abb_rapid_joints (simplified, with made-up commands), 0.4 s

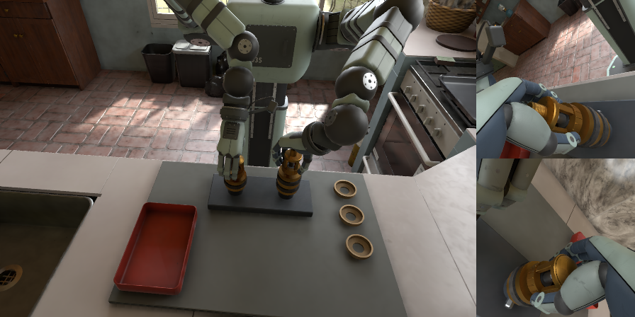R joints 134 9 49 114 55 9 15, 503 -71 112, 1 -1 -100, 99 -10 1, 39, tips 12 14 105, 17 66 105, 4 64 105, -10 62 102. L joints 121 10 40 69 20 -78 -133, 505 64 139, 0 -1 -100, 71 70 -1, 39, tips 13 -16 104, 18 -67 106, 3 -66 106, -10 -62 102. Torso joints 781. Base. Camera 994 -28 610, -73 -5 -69, -8 100 1
T_ROB_R: MoveAbsJ [133.7,8.6,49.3,114.2,54.6,8.6,15.2], v10, fine, tool0;
T_ROB_R: g_MoveTo 39.0;
T_ROB_R: Set_thumb [12.0,13.6,104.9];
T_ROB_R: Set_index [17.4,66.4,105.3];
T_ROB_R: Set_middle [3.6,64.1,105.4];
T_ROB_R: Set_ring [-10.4,62.3,102.0];
T_ROB_L: MoveAbsJ [120.8,9.9,39.6,68.5,20.0,-77.7,-133.0], v10, fine, tool0;
T_ROB_L: g_MoveTo 38.5;
T_ROB_L: Set_thumb [13.0,-15.6,104.5];
T_ROB_L: Set_index [18.0,-67.1,105.6];
T_ROB_L: Set_middle [2.9,-66.3,105.7];
T_ROB_L: Set_ring [-10.5,-61.9,102.2];
Set_torso [780.9];
Set_base [0.0,0.0,0.0];

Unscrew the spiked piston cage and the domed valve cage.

T_ROB_R: MoveAbsJ [133.8,16.0,47.5,116.4,44.6,11.0,-5.0], v80, fine, tool0;
T_ROB_R: g_MoveTo 20.2;
T_ROB_R: Set_thumb [14.1,31.7,100.7];
T_ROB_R: Set_index [17.5,54.6,103.3];
T_ROB_R: Set_middle [3.5,58.7,103.7];
T_ROB_R: Set_ring [-10.4,59.8,102.0];
T_ROB_L: MoveAbsJ [121.2,17.8,46.6,76.9,25.1,-65.0,-121.9], v100, fine, tool0;
T_ROB_L: g_MoveTo 20.5;
T_ROB_L: Set_thumb [13.7,-31.5,101.2];
T_ROB_L: Set_index [17.2,-57.0,104.3];
T_ROB_L: Set_middle [3.4,-60.8,104.1];
T_ROB_L: Set_ring [-10.5,-61.5,101.7];
Set_base [0.0,0.1,0.0];
